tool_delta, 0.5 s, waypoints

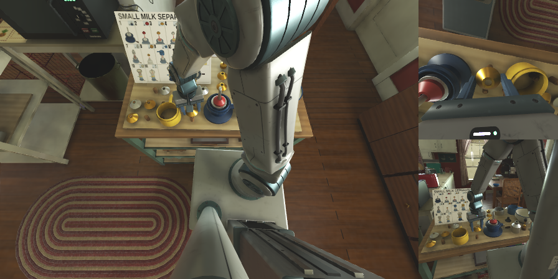R -80 576 363, 0 100 0, -97 0 -26, 55. Base. Head 3 69. Camera 678, 0 93 36, 100 0 0

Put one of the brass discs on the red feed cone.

R491423384500500509497 B500500500
